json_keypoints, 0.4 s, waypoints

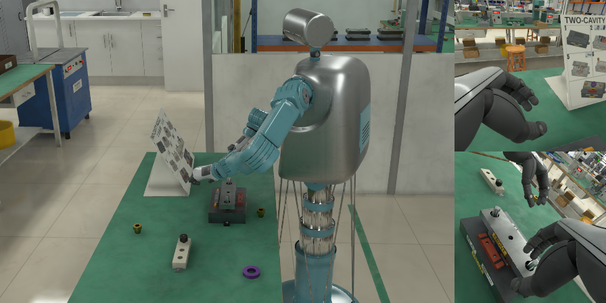R 295 104 139, -14 11 -98, 66 75 -1, 44, tips 15 17 125, 24 76 125, 6 76 126. L 374 269 147, 30 -62 -73, -90 -44 0, 29, tips 15 -25 124, 23 -68 125, 7 -69 125. Base. Camera -476 1826 983, 40 -83 -38, -90 -43 -1
{"right": {"points": [311.8, 90.5, 256.7, 274.1, 79.6, 138.9, 316.2, 127.8, 138.3], "thumb": [15.4, 17.0, 124.6], "index": [24.0, 76.0, 125.5], "middle": [6.4, 76.1, 125.5]}, "left": {"points": [338.0, 343.0, 234.5, 352.5, 258.5, 147.1, 396.2, 279.8, 147.2], "thumb": [15.4, -24.8, 124.1], "index": [23.4, -68.2, 124.9], "middle": [6.5, -68.6, 125.4]}, "base": [0.0, 0.0, 0.000]}

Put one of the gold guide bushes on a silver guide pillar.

{"right": {"points": [262.3, 152.3, 230.8, 224.7, 129.1, 114.8, 241.4, 190.4, 114.5], "thumb": [15.5, 17.1, 124.6], "index": [23.9, 76.0, 125.5], "middle": [6.3, 76.0, 125.6]}, "left": {"points": [338.3, 343.1, 234.6, 352.8, 258.6, 147.2, 396.3, 279.9, 147.3], "thumb": [15.5, -24.5, 124.1], "middle": [6.5, -68.4, 125.4]}, "base": [-0.2, 0.2, 0.000]}
